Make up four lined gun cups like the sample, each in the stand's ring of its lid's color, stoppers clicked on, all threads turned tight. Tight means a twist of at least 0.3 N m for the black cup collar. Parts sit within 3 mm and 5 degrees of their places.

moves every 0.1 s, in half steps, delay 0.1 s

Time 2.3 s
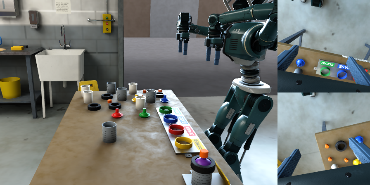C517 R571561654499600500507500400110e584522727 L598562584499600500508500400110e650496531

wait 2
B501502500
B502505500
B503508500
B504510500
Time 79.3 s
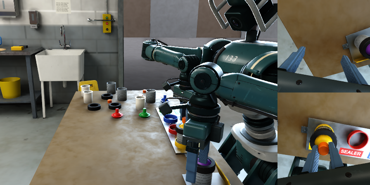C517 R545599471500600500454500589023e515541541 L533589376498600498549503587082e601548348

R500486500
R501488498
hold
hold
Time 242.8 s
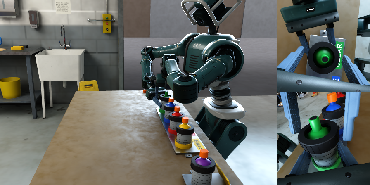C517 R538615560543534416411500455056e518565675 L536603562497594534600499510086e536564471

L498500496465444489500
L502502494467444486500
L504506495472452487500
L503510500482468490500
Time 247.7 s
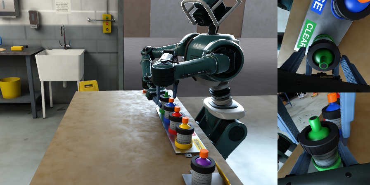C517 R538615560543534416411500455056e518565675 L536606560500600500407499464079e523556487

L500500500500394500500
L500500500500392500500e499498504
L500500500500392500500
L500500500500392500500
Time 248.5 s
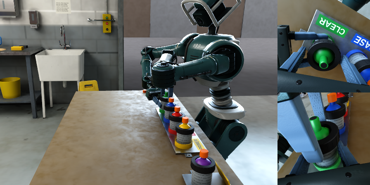C517 R538615560543534416411500455056e518565675 L536606561501600500542499409079e523558488

L500500500500392500500
L500500500500392500500
L500500500500390500500
L500500500500390500500
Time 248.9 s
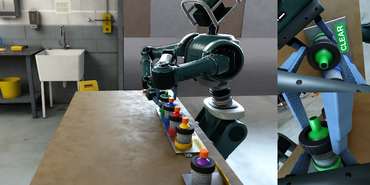C517 R538615560543534416411500455056e518565675 L536606561501600500598499479079e524560488

L500500500500390500500
L500500500500392500500e501500498
L500500500500392500500
L500500500500390500500
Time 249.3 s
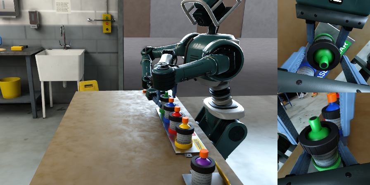C517 R537615560543534416411500455056e518565675 L536605561500600500587499550079e524560487

L500500500500390500500
L500500500500392500500
L502500501500390500500
L500500500500398500500
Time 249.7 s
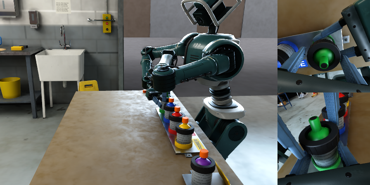C517 R538615560543534416411500455056e518565675 L536606560500600500521500598079e524562488

L500500500500436500500e499496502
L500500500500478500500
hold
L500500500500500500460
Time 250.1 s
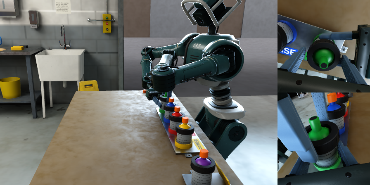C517 R538615560543534416411500455056e518565675 L536606561500600500482500598079e524562488

L500500500500500500460
L500500500500502500460
L500500500500502500460
L500500500500500500490
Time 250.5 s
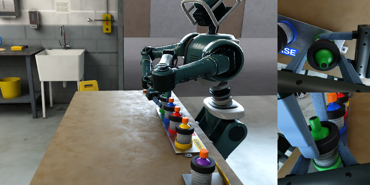C517 R538615560543534416411500455056e518565675 L536606561500600500483500598068e524562488

L500500500500500500490
L500500500500508500490
L500500500500542500500
L500500500500580500500
L500500500500598500500
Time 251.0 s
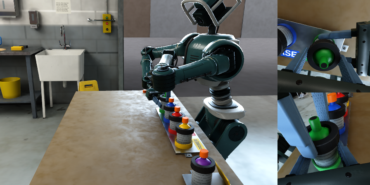C517 R538615560543534416411500455056e518565675 L536606561500600500496500600068e524562488

L500500500500602500500
L500500500500602500500
L500500500500600500500
L500500500500600500500
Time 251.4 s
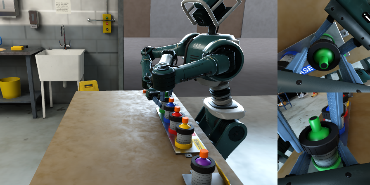C517 R538615560543534416411500455056e518565675 L536606561500600500573500569068e524561487

L500500500500602500500
L500500500500602500500
L500500500500600500500
L500500500500600500500
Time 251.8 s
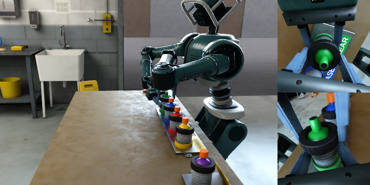C517 R538615560543534416411500455056e518565675 L536606561500600500600500498068e524560487

L500500500500602500500
L500500500500602500500
L500500500500602500500
L500500500500600500500
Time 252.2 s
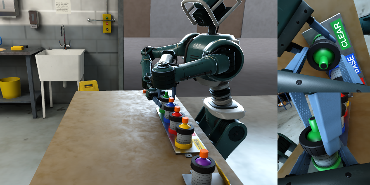C517 R538615560543534416411501455056e518565675 L536606560500600500577500436068e524559487

L500500500500602500500
L500500500500602500500
L500500500500602500500e499488502
L500500500499602502500
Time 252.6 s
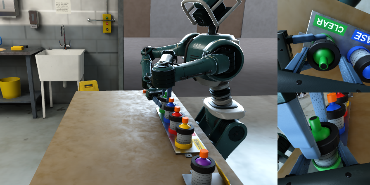C517 R538615560543534416411501455056e518565675 L536606560500600500511500401068e524558488

L500500500500600500500
L500500500500600500500
L500500500500594500500
L500500500500560500500
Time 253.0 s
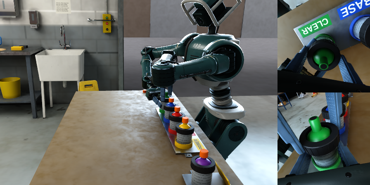C517 R538615560543534416411501455056e518565675 L536606561500600500439500421068e523557488

hold
hold
hold
L500500500500500500511
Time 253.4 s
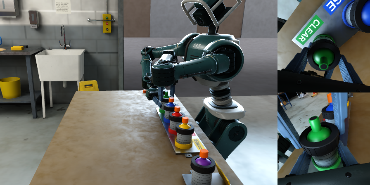C517 R538615560543534416411501455056e518565675 L536606561500600500420500440068e523557487

hold
hold
hold
L500500500500474500500
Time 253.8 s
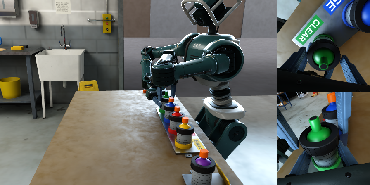C517 R538615560543534416411500455056e518565675 L536606561500600500420500440079e523557487

L500500500500430500500
L500500500500402500500
L500500500500392500500
L500500500500390500500
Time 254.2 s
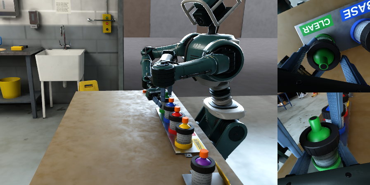C517 R538615560543534416411500455056e518565675 L536606561500600500473500404079e523558488

L500500500500390500500e500500500
L500500500500390500500
L500500500500390500500
L500500500501390498500
